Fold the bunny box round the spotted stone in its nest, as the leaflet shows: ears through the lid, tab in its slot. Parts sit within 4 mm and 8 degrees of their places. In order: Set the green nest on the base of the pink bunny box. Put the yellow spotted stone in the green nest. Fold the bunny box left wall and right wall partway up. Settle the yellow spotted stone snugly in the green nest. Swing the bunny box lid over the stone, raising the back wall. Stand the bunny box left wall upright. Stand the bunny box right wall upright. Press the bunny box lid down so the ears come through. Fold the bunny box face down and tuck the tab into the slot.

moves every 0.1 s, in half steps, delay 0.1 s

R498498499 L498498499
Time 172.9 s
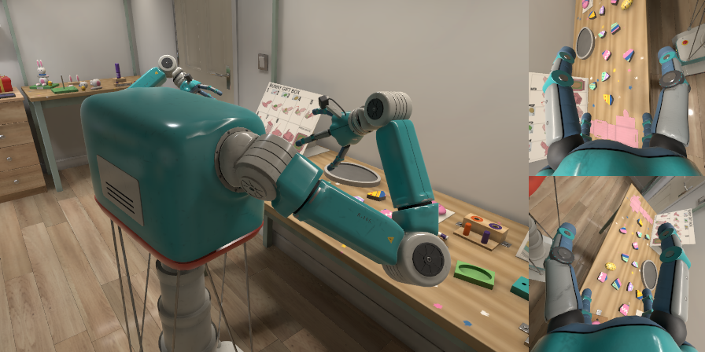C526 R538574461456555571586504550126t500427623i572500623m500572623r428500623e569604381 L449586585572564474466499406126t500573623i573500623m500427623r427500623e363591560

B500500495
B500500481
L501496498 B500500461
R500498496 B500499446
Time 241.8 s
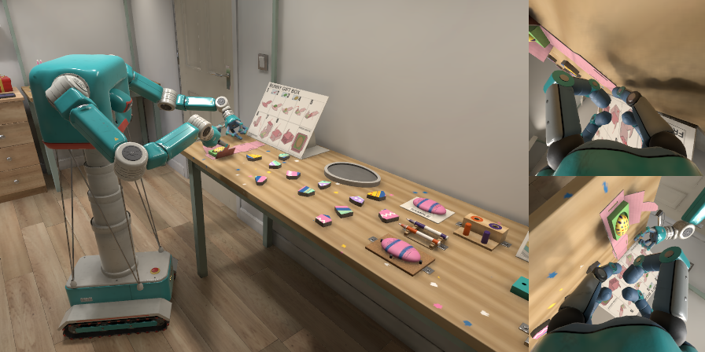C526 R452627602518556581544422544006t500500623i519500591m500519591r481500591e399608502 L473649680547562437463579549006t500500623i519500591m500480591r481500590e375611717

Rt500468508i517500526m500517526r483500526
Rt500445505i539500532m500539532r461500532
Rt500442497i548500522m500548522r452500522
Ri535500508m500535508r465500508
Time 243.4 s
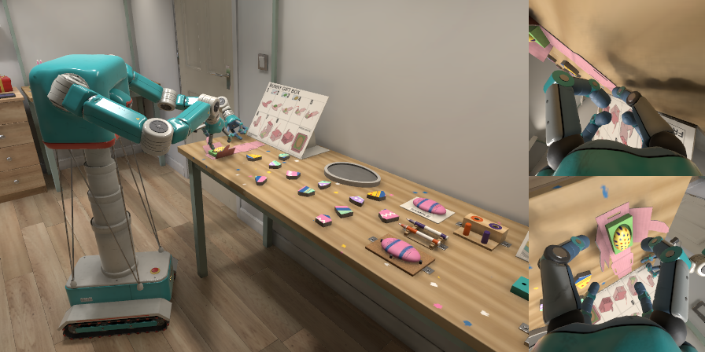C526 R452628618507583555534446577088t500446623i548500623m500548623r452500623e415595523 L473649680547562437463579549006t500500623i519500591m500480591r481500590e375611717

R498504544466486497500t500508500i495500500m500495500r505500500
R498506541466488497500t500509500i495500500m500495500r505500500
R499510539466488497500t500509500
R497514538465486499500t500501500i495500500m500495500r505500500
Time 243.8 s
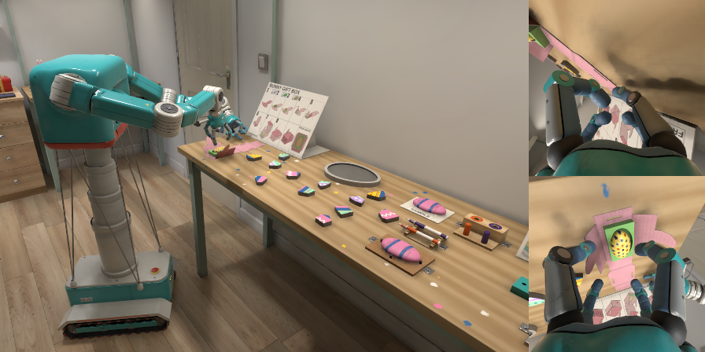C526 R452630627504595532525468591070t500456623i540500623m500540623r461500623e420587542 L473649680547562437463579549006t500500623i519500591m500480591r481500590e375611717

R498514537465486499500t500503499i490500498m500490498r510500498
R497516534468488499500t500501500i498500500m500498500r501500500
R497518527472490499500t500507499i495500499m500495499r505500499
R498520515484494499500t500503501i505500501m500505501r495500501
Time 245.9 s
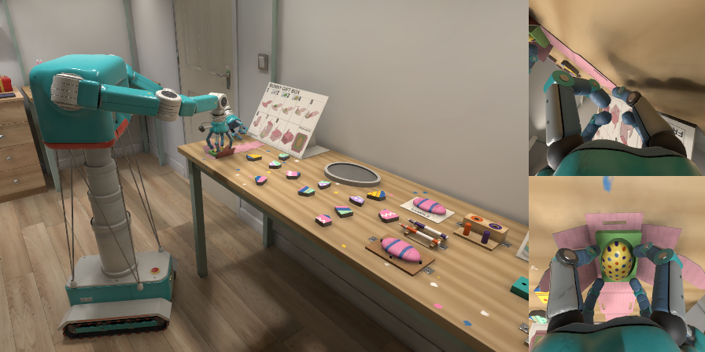C526 R452646636503600502512497599062t500462624i538500623m500538623r462500623e411583574 L473648680547562437463579549006t500500623i519500591m500480591r481500590e375611717

R497500501
hold
Rt500500499
hold
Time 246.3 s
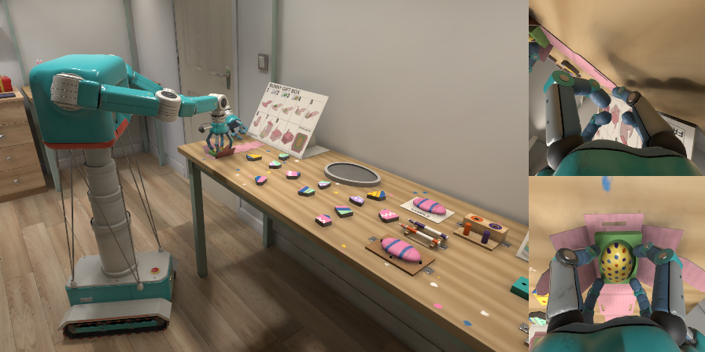C526 R452646636503600502512498599062t500462623i537500623m500538623r462500623e411583574 L473648680547562437463579549006t500500623i519500591m500480591r481500590e375611717

Rt500505500i496500500m500496500r504500500
R500498500499500502500t500509500i492500500m500492500r508500500
Rt500504499i494500499m500494499r506500499
Rt500506499i490500498m500490498r510500498
R498496499500500500500t500505499i491500498m500491498r510500498
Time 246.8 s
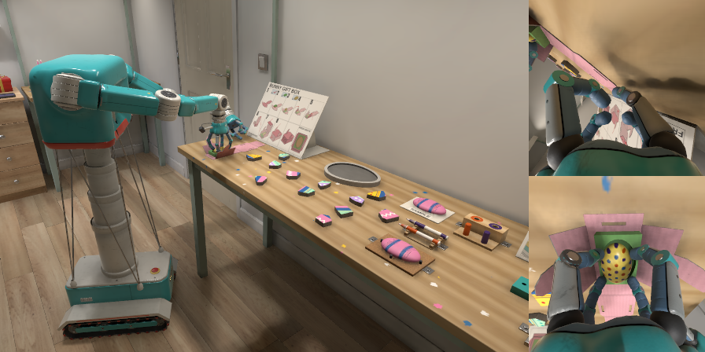C526 R452647636502600502512498599050t500469623i531500623m500532623r468500623e411583576 L473649680547562437463579549006t500500623i519500591m500480591r481500590e375611717

Rt500505499r508500498
Rt500504499i494500499m500494499
Rt500504499
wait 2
R498496499
hold
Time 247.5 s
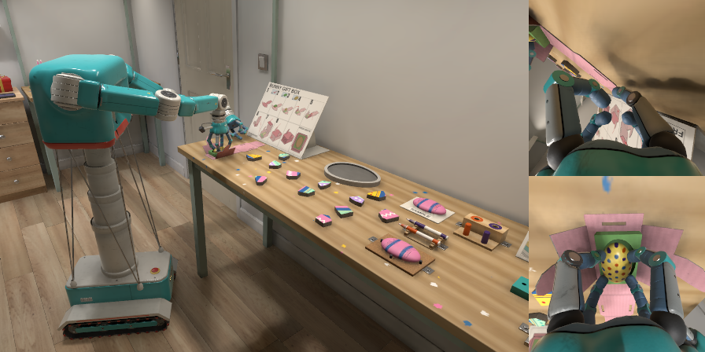C526 R452646636502600502512498599043t500471622i528500622m500527622r472500622e411583575 L473648680547562437463579549006t500500623i519500591m500480591r481500590e375611717

R498496499
hold
hold
R497498498
R498498496
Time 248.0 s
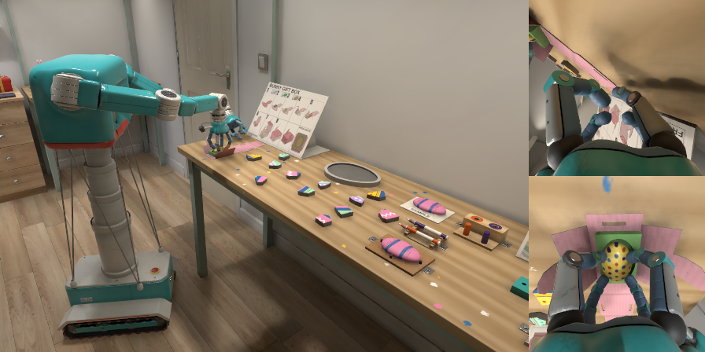C526 R452646636502600502512498599040t500473622i526500622m500526622r474500622e411583575 L473648680547562437463579549006t500500623i519500591m500480591r481500590e375611717

hold
R499498494
R499500494
R499500494
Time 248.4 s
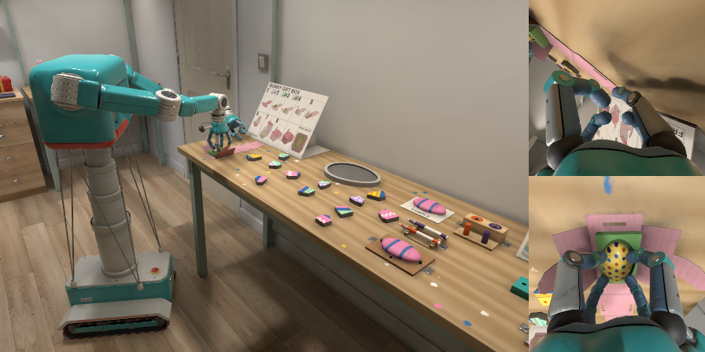C526 R452646635502600502512498599040t500473622i526500622m500526622r474500622e411583574 L473648680547562437463579549006t500500623i519500591m500480591r481500590e375611717

R499500494
hold
R500500496
hold
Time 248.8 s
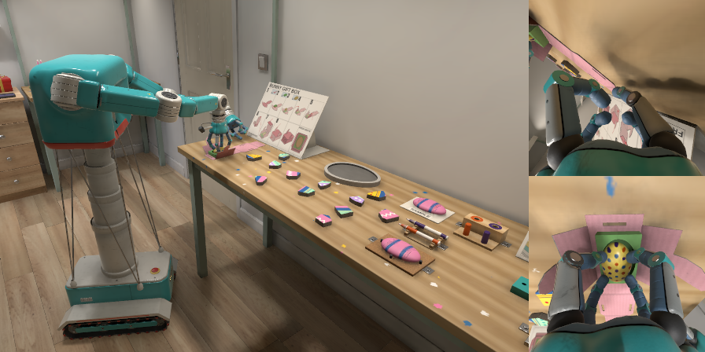C526 R452646634502600502512498599040t500473622i526500622m500526622r474500622e412583573 L473648680547562437463579549006t500500623i519500591m500480591r481500590e375611717

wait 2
Rt500501500i497500499m500497499r503500499
Rt500497500i502500500m500502500r498500500
Rt500493501i508500501m500508501r493500501
Rt500492501i509500501m500509501r491500501
R498498499t500494501i509500501m500509501r492500501
Ri505500501
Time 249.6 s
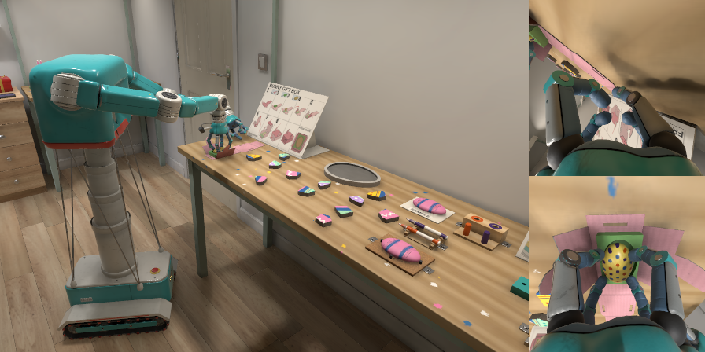C526 R452646634502600502512498599051t500468623i531500622m500532623r469500622e412584573 L473648680547562437463579549006t500500623i519500591m500480591r481500590e375611717

Rm500502500
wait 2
Ri499500500
hold
R497498501
R499500502
R498500503
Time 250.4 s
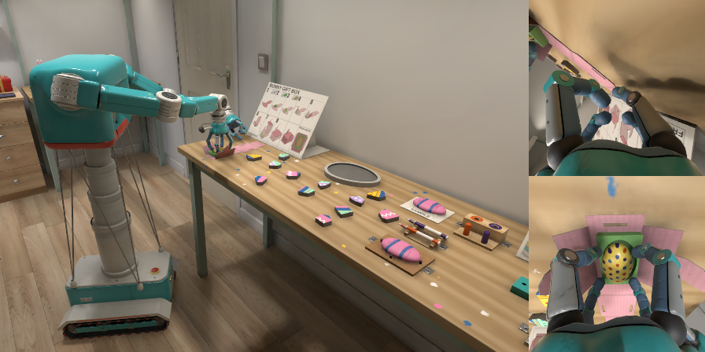C526 R452646634502600502512498599058t500465623i536500623m500536623r464500623e412584573 L473648680547562437463579549006t500500623i519500591m500480591r481500590e375611717

hold
hold
Ri501500500
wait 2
Rt500508500i491500500m500492500r507500501
Rt500502500i497500500m500498500r502500500
Rt500505498i491500498m500492498r508500498
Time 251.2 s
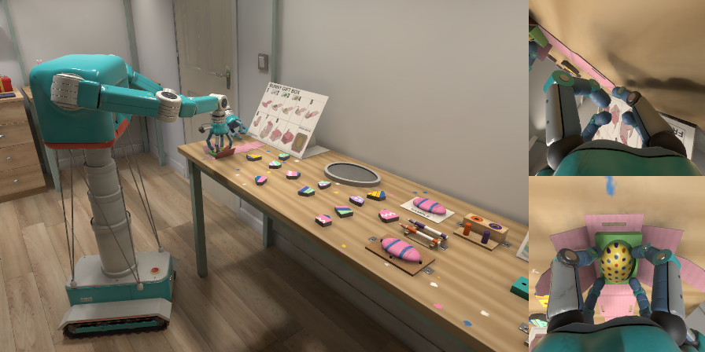C526 R452646634502600502512498599055t500466623i535500623m500535623r465500623e412584574 L473648680547562437463579549006t500500623i519500591m500480591r481500590e375611717

Rt500509497i487500496m500487496r513500496
hold
Rm500491498r509500498
Rt500504500i495500499m500497500r504500500
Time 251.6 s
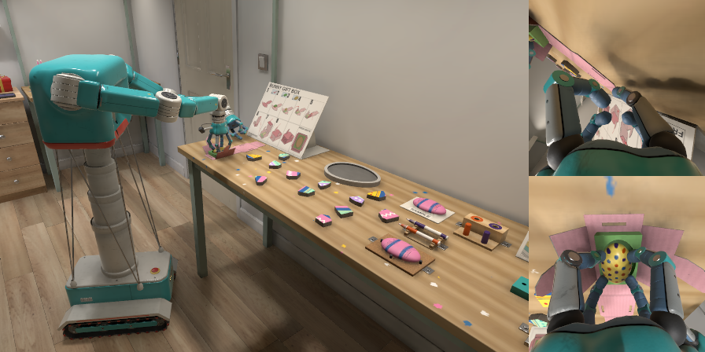C526 R452646634502600502512498599042t500472622i527500622m500527621r472500622e412584574 L473648680547562437463579549006t500500623i519500591m500480591r481500590e375611717

R498500499
Rt500504499r504500499
Rm500496499
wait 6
R498498499
hold
R498496499
hold
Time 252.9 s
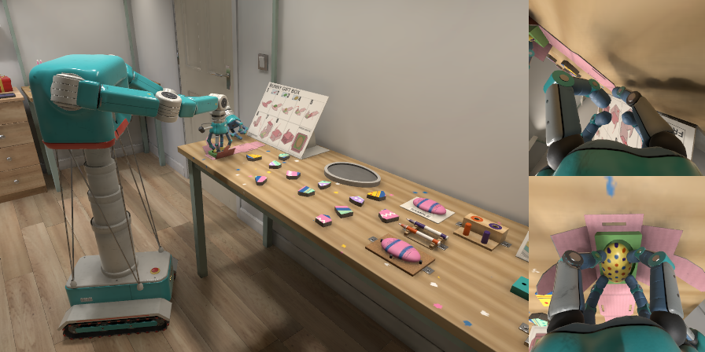C526 R452646634502600502512498599041t500472622i527500622m500527622r473500622e412584573 L473648680547562437463579549006t500500623i519500591m500480591r481500590e375611717

Ri496499499r504499499
Ri496499499r504499499
Ri496499499r504499499
L500494493503500502500
L505492482508500505500
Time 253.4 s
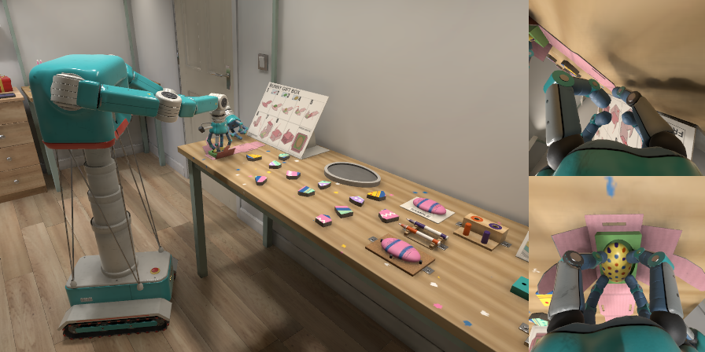C526 R452646634502600502512498599040t500473622i526500622m500526622r473500622e412583573 L473648680547562437463579550006t500500623i519500591m500480591r481500590e375611717

L508488465516498512500
L510484450522496518500
L511486445524496518500
L510494447523496517500
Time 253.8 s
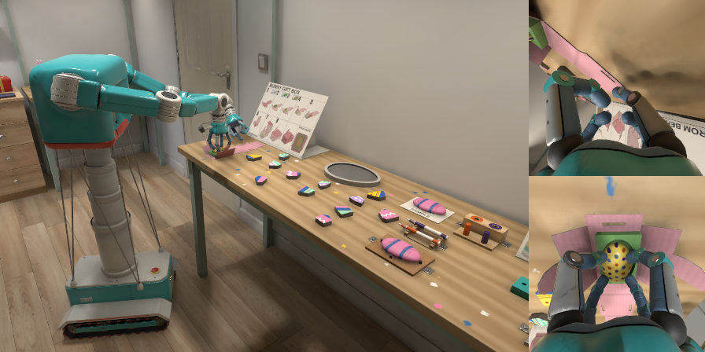C526 R452646634502600502512498599040t500474622i526500622m500526622r473500622e412583573 L475647671541574446455567558006t500500623i519500591m500480591r481500590e380607715

L506502457518496513500
L505506463515498510500
L501510472512498507500
L501510484
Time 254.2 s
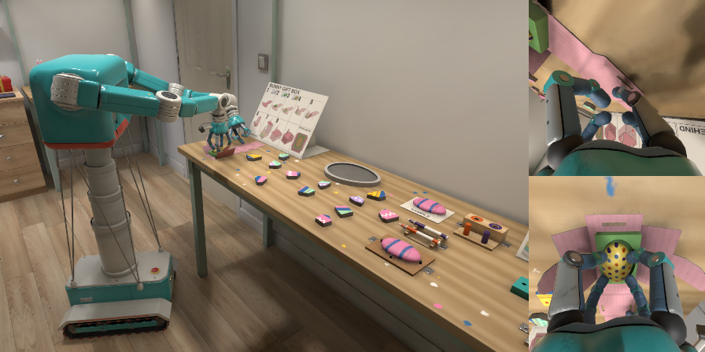C526 R452646634502600502512498599039t500474622i526500622m500526622r473500622e412583573 L476648662535584458448555565006t500500623i519500591m500480591r481500590e388602708

L499510494
L498510499500500500500
L498510499
L498506499
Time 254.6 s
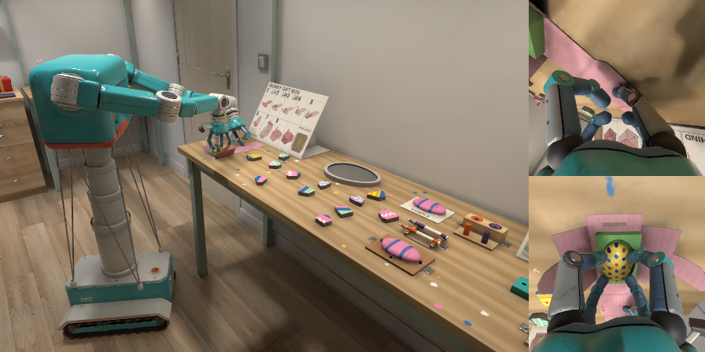C526 R452646634502600502512498599039t500474622i526500622m500526622r473500622e412583573 L476651661534585459446553566005t500499623i519500591m500480591r481500590e389602705

L498504499
hold
L498502499t500504502
R501500498 Lt500504503
R500500496 Lt500505503
R500500493
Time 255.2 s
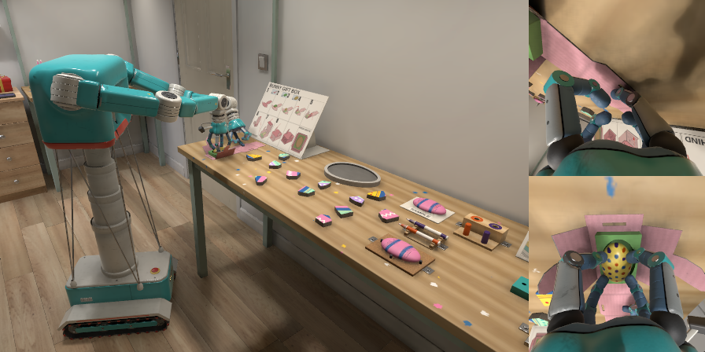C526 R452646634502600502512498599039t500474622i526500622m500526622r473500622e412583573 L476652661534585459446553566003t500497621i519500591m500480591r481500590e389602705

R501500491m500496499 Lt500506503
Lt500507504
R500500496 Lt500507504
Lt500508504
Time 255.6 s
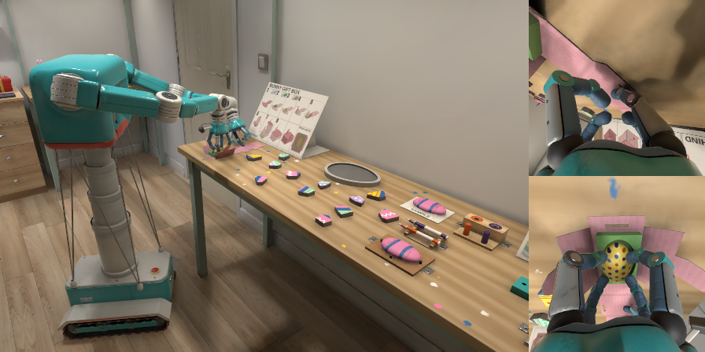C526 R452646633502600502512498599039t500474622i526500622m500526622r473500622e412584572 L476651661534585459446553566003t500497622i519500591m500480591r481500590e389602705

Rt500501500 Lt500508504
hold
Lt500508504
Ri497500499 Lt500509505
hold
R498500499
R499500502 Lt500509504
R498500503t500502499 Lt500510504
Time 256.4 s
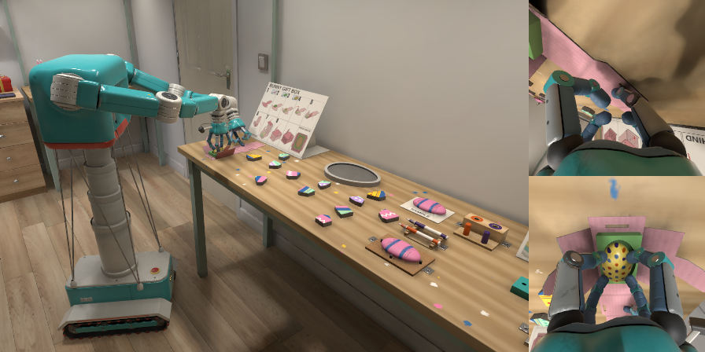C526 R452646633502600502512498599040t500474622i526500622m500526622r473500622e413584572 L476651661534584459447554565005t500499623i519500591m500480591r481500590e389602705

hold
R498500503 Lt500510505
hold
hold
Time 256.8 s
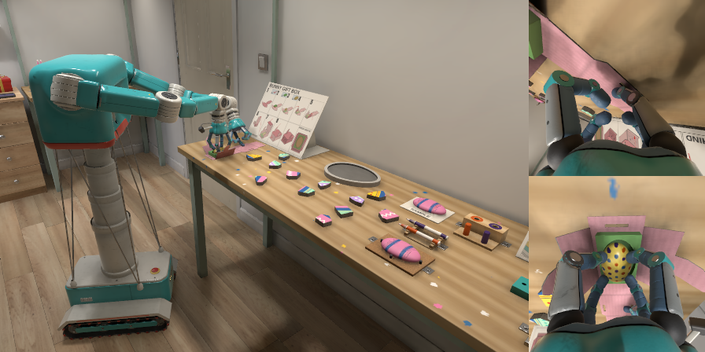C526 R452646633502600501512498599039t500474622i526500622m500526622r473500622e412584572 L477651661534584459447554565005t500499623i519500591m500480591r481500590e389602705

R496500502i497501499r504501499
Ri497501499r504501499 Lt500510505
Rr504501499
R499496502r504501499
R499488502i497501500r504501499
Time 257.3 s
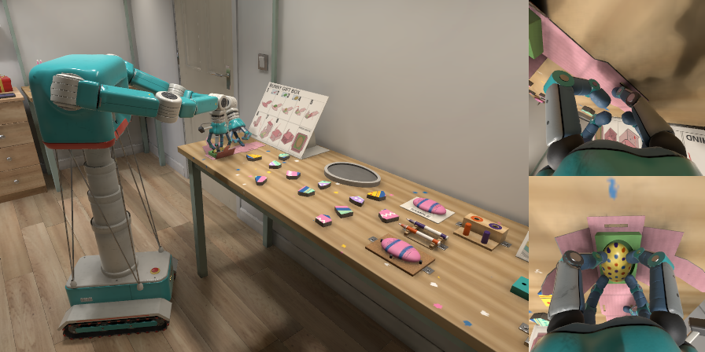C526 R452646633502600501512498599039t500474622i526500622m500526622r473500622e412584572 L477651661534584459447554565005t500499623i519500591m500480591r481500590e389602705

R496480500500502500500t500503500i495501500m500494499r506501499e508484491 L496504502
R492470495502506497500t500504500i495500499r505500499e517486470 L496498502
R482468487507512493500t500504500i494500498m500495499r506500499 L496494507500500500500
R471474479511520486500t500499501i503500501m500503502r497500502 L495490516495500497500
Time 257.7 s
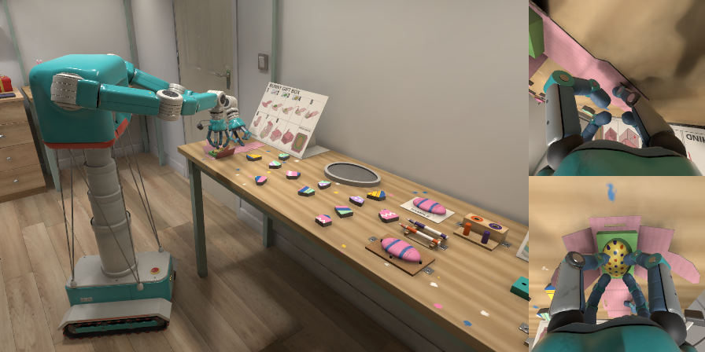C526 R451641633504600503515497599030t500477621i521500621m500521621r479500621e414581569 L477650661534584459447554565007t500501624i519500591m500480591r481500590e389602705

R477484483509516489500i505500502 L495492516495500497500t500508503
hold
R497496501500502500500t500499501
Rt500499501 Lt500503501
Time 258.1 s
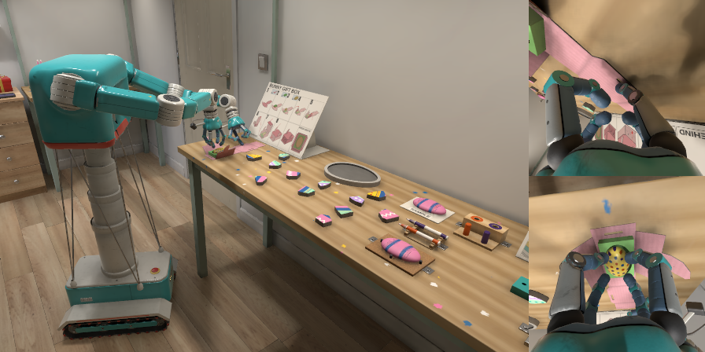C526 R448639630510599507524491597034t500476622i524500623m500524623r476500623e418583558 L476649663535583457448556564012t500506626i519500591m500480591r481500590e388603708

Lt500502501
R498498499500500500500t500501500i499500500m500499500r501500500 L497496501t500501500
R492496497502506497500t500505500i496500500m500496500r504500500 L498494506497500498500t500501500
R483496494508514491500 L498492515493500493500t500499500
R470496491512524484500t500503499i497500499m500496499r504500499 L495490527486500489500t500494498
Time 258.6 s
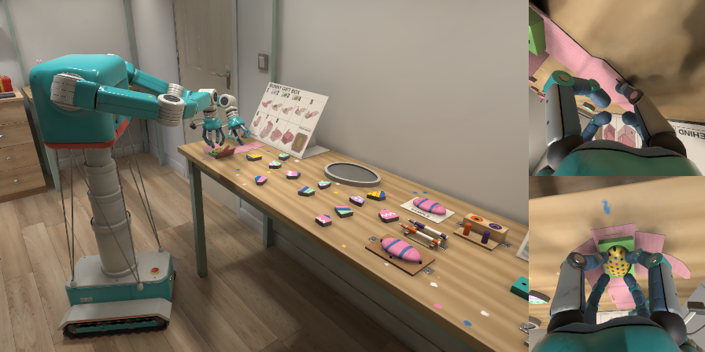C526 R447639630511599508526490596033t500477623i524500623m500523623r476500623e418583557 L476649663536582456448557564013t500507626i519500591m500480591r481500590e387603708

R461494487517534480500t500501500i500500501m500499500r500500501 L491490537479500484500t500494497
R456494487519538477500t500503499i497500499m500497499r503500499 L493494538478500482500t500495497
R455494486521538475500t500506498i492500497m500492497r508500497 L494500536480500483500
R454496487519540477500t500499500i499500500m500500501r501500500 L493504529482500487500
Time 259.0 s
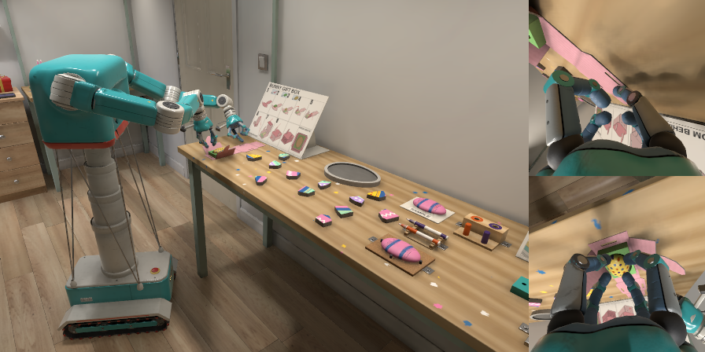C526 R440638628527595515544474586026t500480623i521500623m500520623r479500623e419587548 L475648670544572446455570555007t500501624i519500591m500480591r481500590e380607714

R455498488519540477500 L495504523486500489500
R460504496519540477500 L497502512493500493500
R465512504519540477500
R469516511519538477500 L498496499498500499500
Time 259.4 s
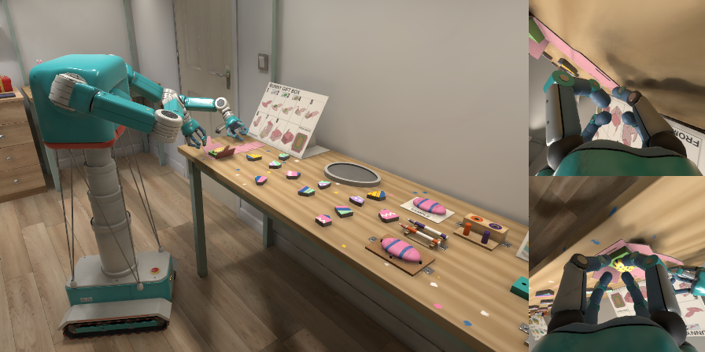C526 R432639625549586517560453565026t500480623i519500623m500519623r481500623e416594545 L474649675550562439461578548006t500500623i519500591m500480591r481500590e376611716

R471520515519538477500m500501500
R479520525518536478500
R487518535516532479500
R494514536512524484500
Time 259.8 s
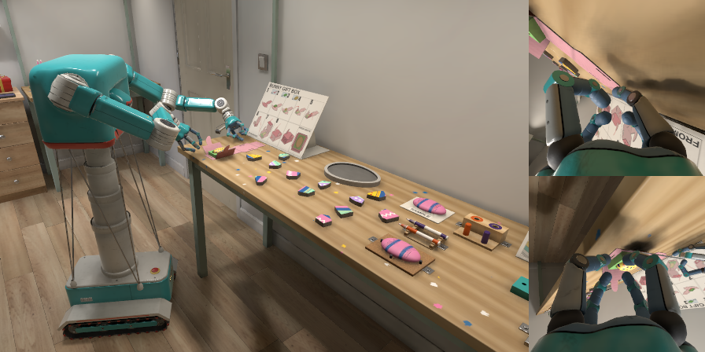C526 R426643629566574513565435539027t500480623i520500623m500520623r480500623e410604553 L474649675550561439461579547006t500500623i519500591m500480591r481500590e376611716

R497508531506516490500e483506541
R498504518503508495500
hold
hold
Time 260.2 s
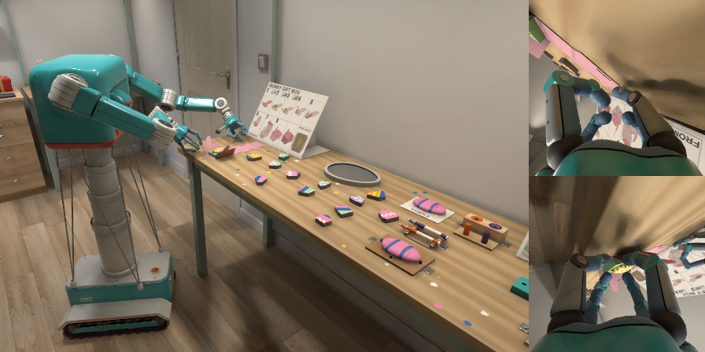C526 R426645635574567508563427526027t500480623i520500623m500520623r480500623e406606562 L474649675550561439461579547006t500500623i519500591m500480591r481500590e376611716

R506500506
R513502513
R518504516
R521504516
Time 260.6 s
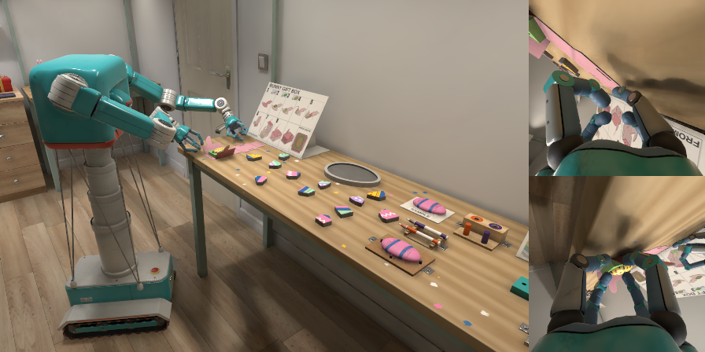C526 R427646637574567508563427526027t500480623i520500623m500520623r480500623e406606563 L474649675550561439461579547006t500500623i519500591m500480591r481500590e376611716

R522502514
R519500512
R514498509
R508498505
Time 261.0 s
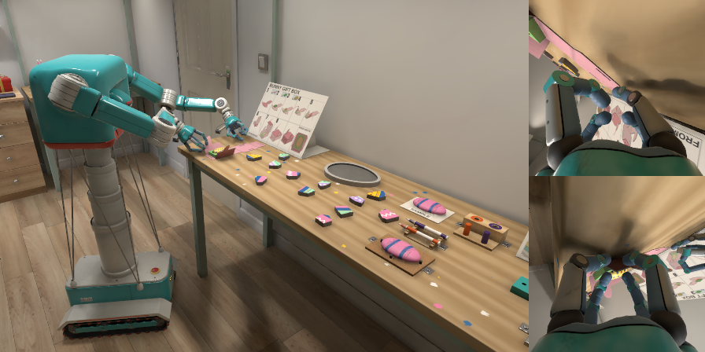C526 R432647640574567508563427526027t500480623i520500623m500520623r480500623e405605565 L474649675550561439461579547006t500500623i519500591m500480591r481500590e376611716

R505498503
hold
hold
hold
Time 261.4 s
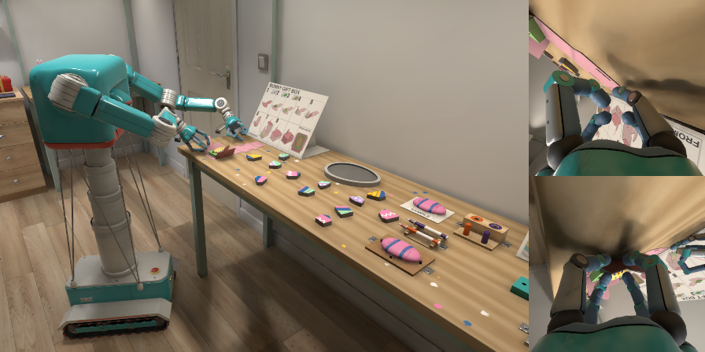C526 R434647641574567508563427526027t500480623i520500623m500520623r480500623e405605565 L474649675550561439461579547006t500500623i519500591m500480591r481500590e376611716

R499496494515498488500t500504500i496500500m500495499r504500500
R499496490528494478500m500495499
R499496487534492476500t500504500i496500500m500495500r504500500
R499496490530492479500t500504500i495500500m500496500r505500500e505512458
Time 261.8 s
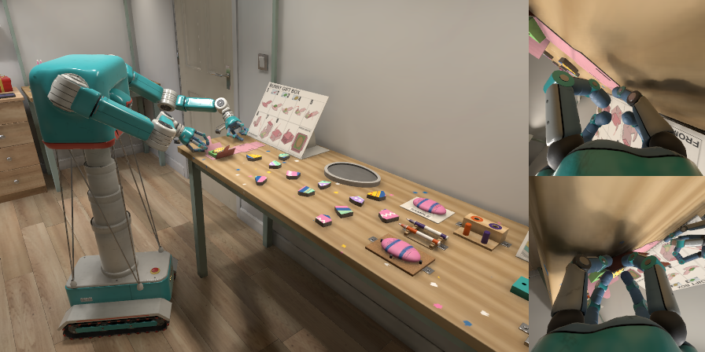C526 R434647640580557519555418517020t500483623i517500623m500517623r483500623e406607561 L474649675550561439461579547006t500500623i519500591m500480591r481500590e376611716

R499496494517494487500t500504500m500496500r505500500
Rt500504500i495500500m500495500r505500500
Rt500504500i495500500m500495500r505500500
Rt500504500i494500500m500495500r505500500
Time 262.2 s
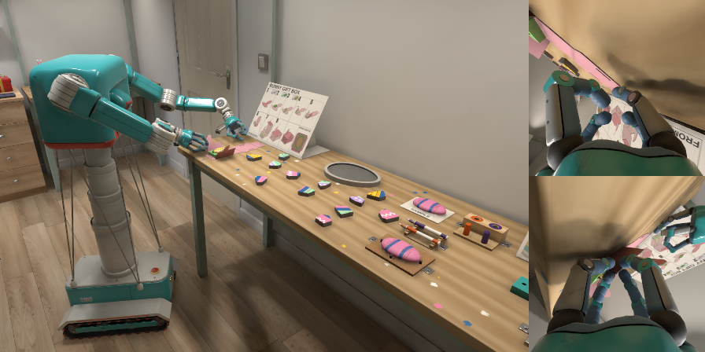C526 R434646639583549528548413509011t500487623i513500623m500512623r488500623e407608555 L474649675550561439461579547006t500500623i519500591m500480591r481500590e376611716

R500496500502500501500t500504501i494500500m500495500r505500500
R501492498506500506500t500504500m500495500r506500500
R502488494509500508500t500499500i499500499r500500499
R502484494512500510500t500505497i491500495m500493496r508500495
